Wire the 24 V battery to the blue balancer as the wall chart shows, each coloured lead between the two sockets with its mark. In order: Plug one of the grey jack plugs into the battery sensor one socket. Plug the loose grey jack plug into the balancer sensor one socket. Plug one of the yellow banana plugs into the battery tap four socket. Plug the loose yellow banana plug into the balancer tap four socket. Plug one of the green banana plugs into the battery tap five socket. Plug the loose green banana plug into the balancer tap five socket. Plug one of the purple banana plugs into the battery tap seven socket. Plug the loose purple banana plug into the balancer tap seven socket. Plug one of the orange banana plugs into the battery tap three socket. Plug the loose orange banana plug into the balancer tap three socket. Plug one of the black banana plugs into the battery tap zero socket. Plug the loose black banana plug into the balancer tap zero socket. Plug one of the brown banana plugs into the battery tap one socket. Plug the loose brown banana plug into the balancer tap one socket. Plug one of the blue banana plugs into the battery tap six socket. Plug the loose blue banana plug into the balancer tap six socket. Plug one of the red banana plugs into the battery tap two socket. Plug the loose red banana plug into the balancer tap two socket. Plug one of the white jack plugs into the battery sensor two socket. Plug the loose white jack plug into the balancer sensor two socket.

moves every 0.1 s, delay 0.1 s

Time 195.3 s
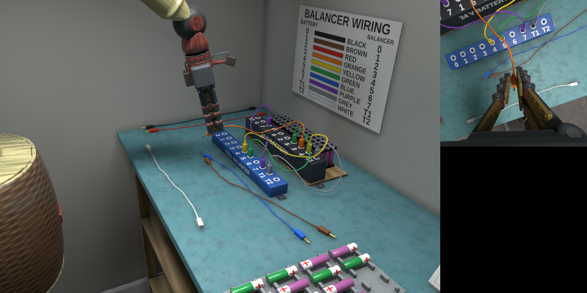C528 R496604486526597503511500401011e404477447

R510477519503502477500
R509484518502502479500e482505502
R509486518502502480500
R508489517502502482500
R508491515502502484500
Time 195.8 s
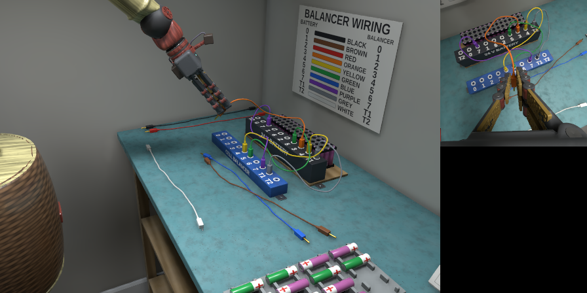C528 R501594496561579504507500400010e388477445

R507493513501502485500
R508495513501501486500e495526504
R509498513501501485500
R509501514501501485500e503523510
R509505515501501482500e510519517
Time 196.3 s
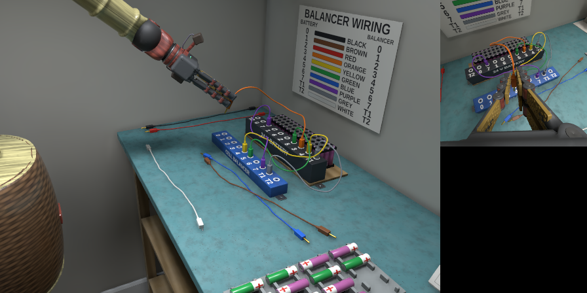C528 R505593504579562504505500400010e383491445

R510510516501501481500e518517525
R508523514502500479500e524527529
R507530511502500478500
R504539507502499479500e527545533
R503544503502500483500
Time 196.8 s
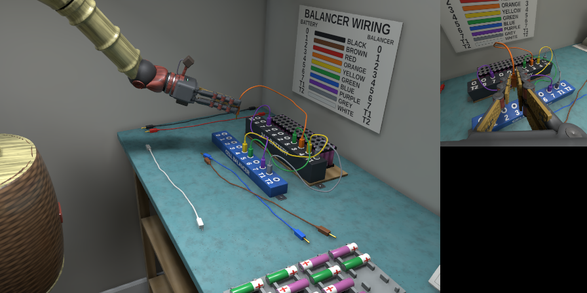C528 R509603512595532504504501400010e391503457

R501547500501500488500e528545529
R501536497e524531522
R500523496500500498500e517516515
R500510497e511508510
R499506497500500500500e509505508
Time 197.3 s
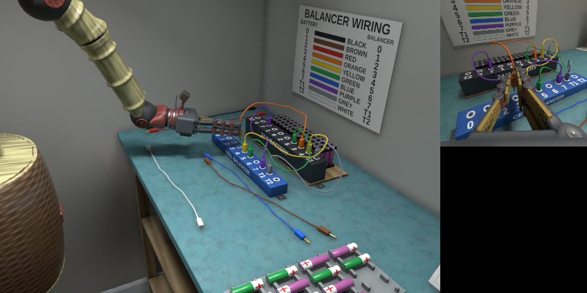C528 R510622512598518505504501400010e402520469

hold
hold
R500500498
hold
hold
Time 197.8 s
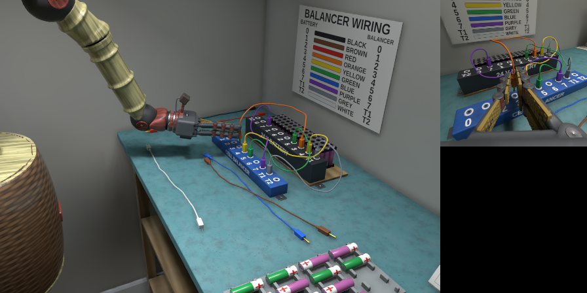C528 R510623512598518505504501400010e403520470

R499498499
R499498498
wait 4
R499499499500500501500
R498501498
R498502498500500501500
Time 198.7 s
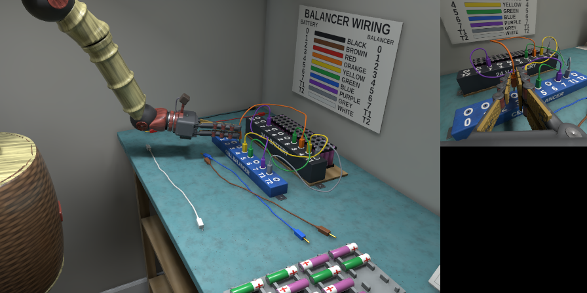C528 R510623512598519505504501400010e403520470

R499504498
R500504499
R500504499
R499503499
R499504498
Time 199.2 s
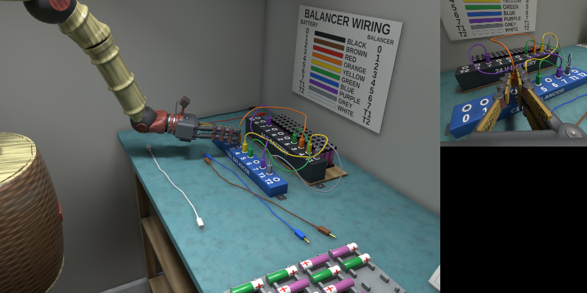C528 R510626512598520504504501400010e404522471

R499505498
R499505498
R500505498
R500507498
R499508498
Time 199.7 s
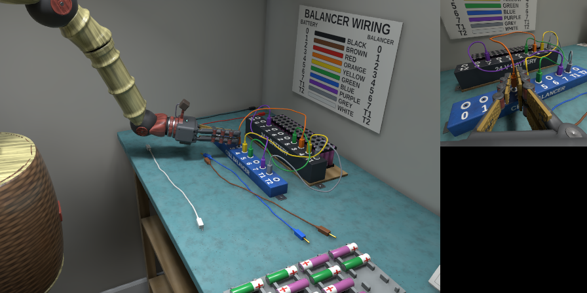C528 R510628512598519505504501400011e405525472

R499509499
R498511498
R498513498
R497513498
R497514498
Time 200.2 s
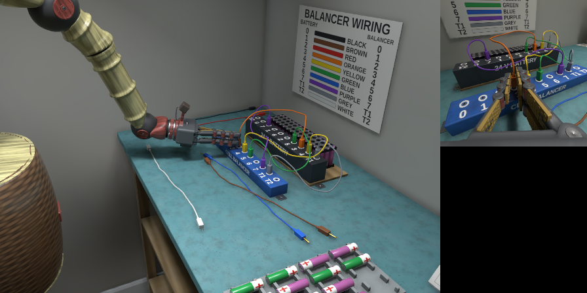C528 R510629512598517504504501400011e406527473

R499498498500500502500
hold
R499495498
hold
hold
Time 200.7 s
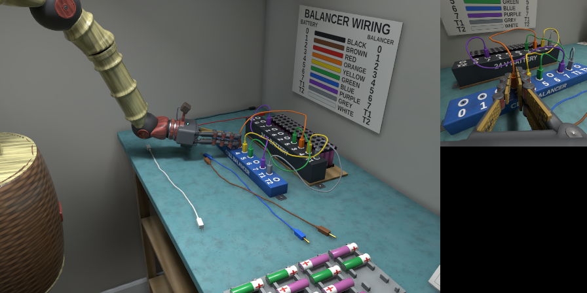C528 R510630512598519504504501400010e405526472

hold
R498494498501500501500
hold
hold
R499497498500500500500
hold
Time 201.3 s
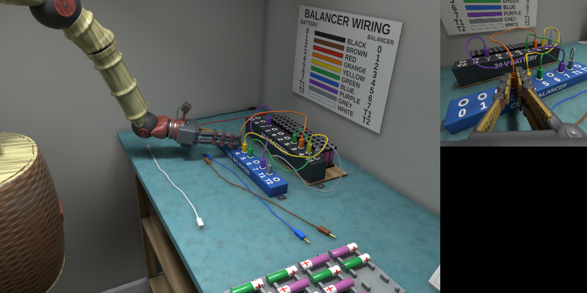C528 R510630512598520505504501400010e405525472

hold
hold
R500498499500500500500
hold
hold
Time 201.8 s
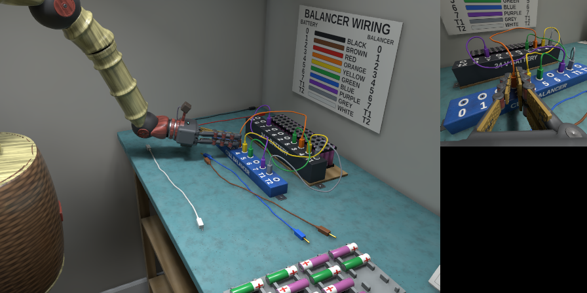C528 R510630512598520505505501400010e405525472

hold
R500498498500500500510
R500498498500500500508
hold
hold
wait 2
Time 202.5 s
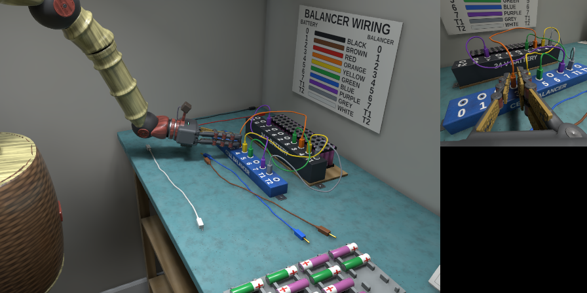C528 R511630512598521505505501400019e406525472

R499498500
R490493499501500498500
R477484498502500497506
R467469497501501499500
R466453498498501501500
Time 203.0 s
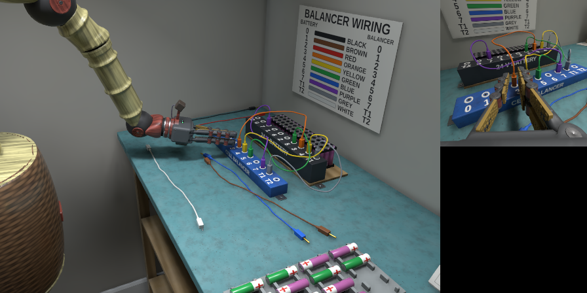C528 R505627512598518505505502400019e403523472

R466449506494503507500
R464460516489505515500
R465473525486506520500
R469486527485505524500
R474493525486504525500
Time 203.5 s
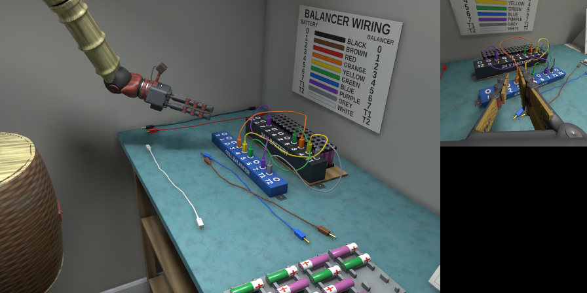C528 R487608519592538495500487401023e389499470

R476495523488503526500
R476497522490502526500
R476497523492500526500
R476498523494499527500
R476498523496498527500
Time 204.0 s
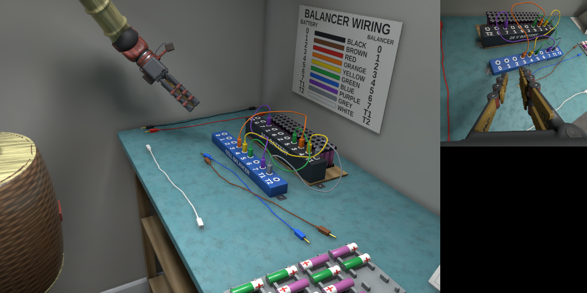C528 R475607531567572482507469405025e389484478

R475499523499497528500
R474499524502495528500
R472499525505494529500
R470499526508493530500
R467501528512492530500
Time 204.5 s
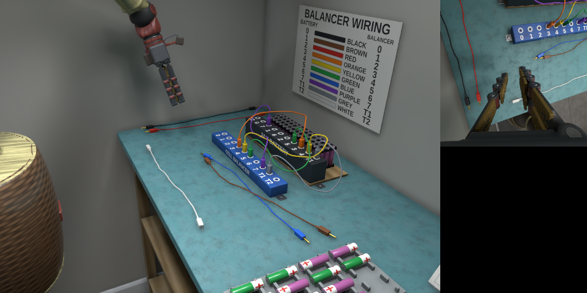C528 R462607544528595486527478406025e395478482

R465502530515492528500
R462506532516492523500
R461509533515494517500
R465512528511496511500
R473512521506498506500
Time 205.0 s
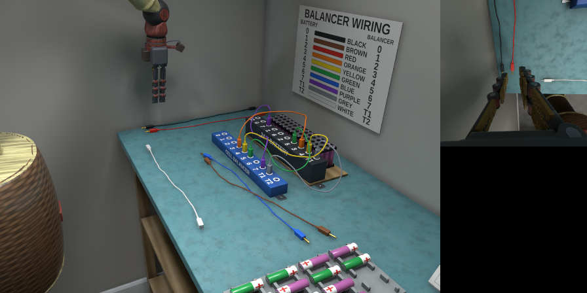C528 R443610560490599509541513409025e400479483

R485508512
R494503504
hold
Re504498505
hold
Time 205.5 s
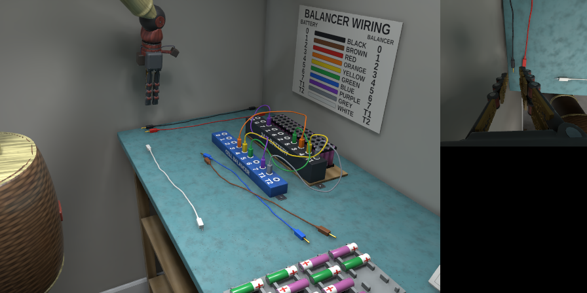C528 R438614564487598512541517410025e400482486

hold
hold
hold
R499508502501500500495
R498521506
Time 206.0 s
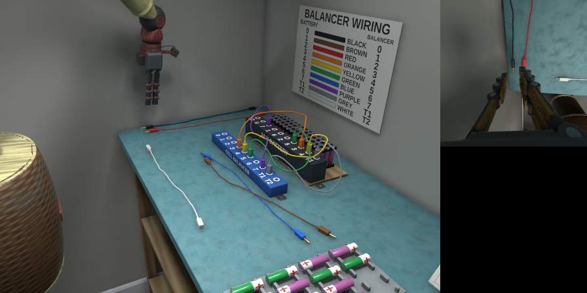C528 R438614564487598513541517410025e400481486

R497536510
R497542512500499500500
R498544509
R499539504
R499527500
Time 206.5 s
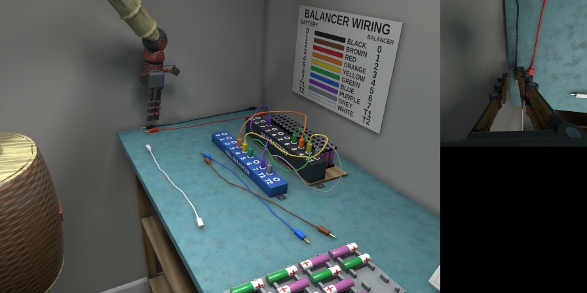C528 R437634570486598512542517411020e404493495

R499514498
R499506498
R499503498
hold
R500500500500500500480
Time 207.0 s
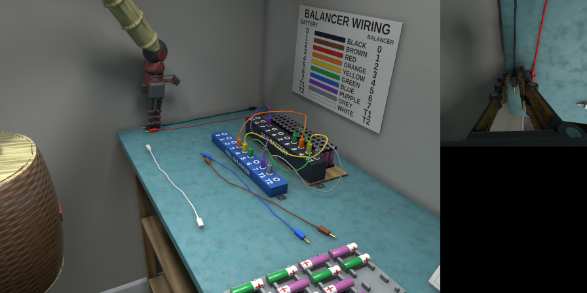C528 R437640570486598513542518411020e405498497

hold
hold
hold
hold
hold
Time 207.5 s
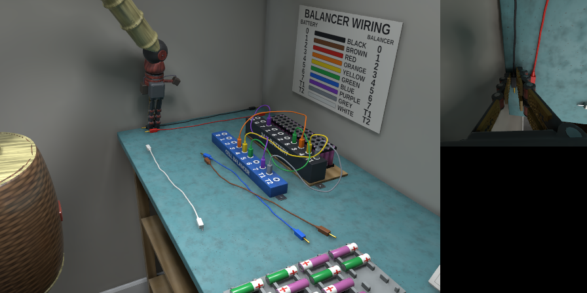C528 R437641570486598513542517411012e405498498

hold
hold
hold
hold
R499483498
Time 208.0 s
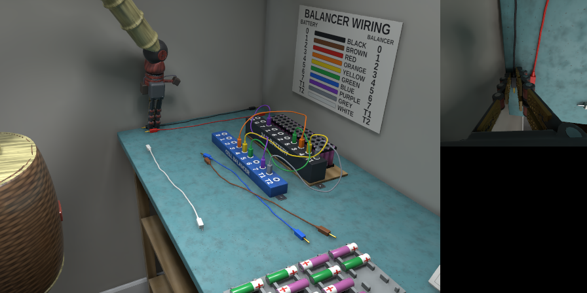C528 R437641570486598513542517411011e405498498

R499467497
R501448492500500499500
R501441484498500499500
R504438475496501497500
R506441466494501495500
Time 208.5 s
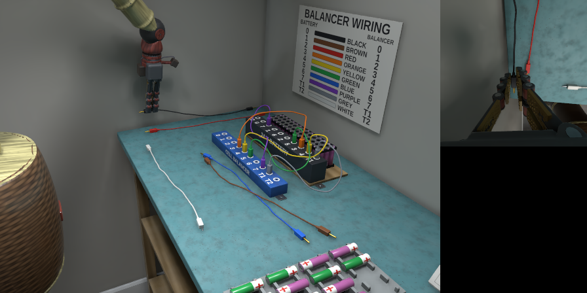C528 R438618565489599511542515410011e400483488

R507445459492502493500
R507446456491503491500
R506446455489503487500
R506446455488504484500
R505446455488505482500
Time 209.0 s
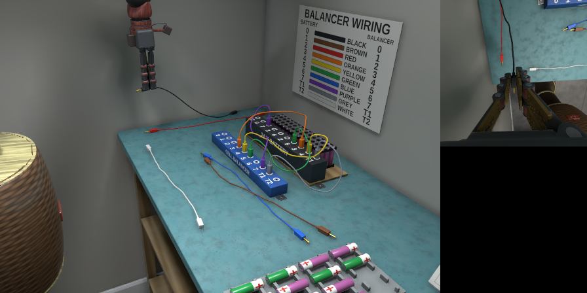C528 R441591543508600497538494408011e387464471

R505446455490505480500
R507446455492504479500
R512447456493504478500
R527455463495504477500
R543466473497504475500
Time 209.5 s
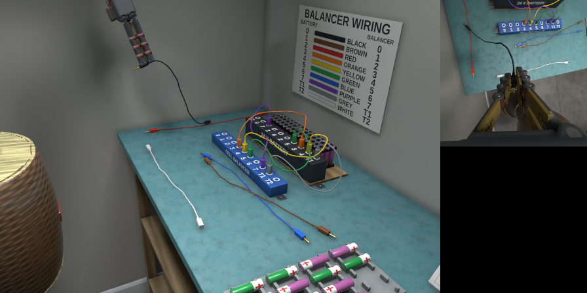C528 R445567524538591485527473407011e375455455

R556487491499503474500
R562504507501502474500
R563516517503500474500
R561519519506499473500
R559521518509498473500
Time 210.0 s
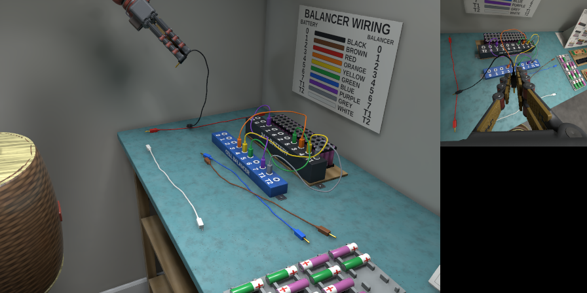C528 R478567525575564484508467406011e380462462

R558520517511497474500
R559521517512495475500
R559521518513494475500
R559522518513494477500
R558523518512494480500
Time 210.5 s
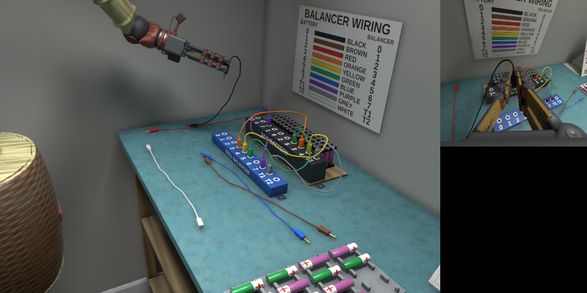C528 R505577534594533497503482402011e392479473

R555528516511494484500
R550534514510494487500
R538545510508494490500
R525553505505496493500
R512553501503497496500
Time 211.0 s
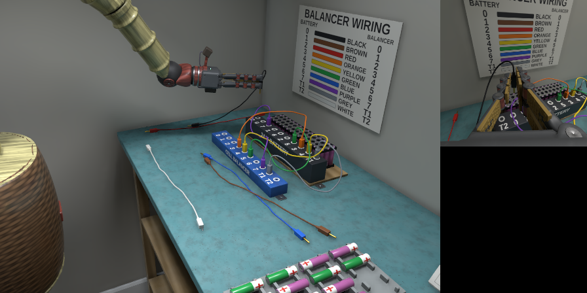C528 R530596542599510508509497400011e411508483

R505543499
R501528499501499499500
R500516498
R500509498
R500507498
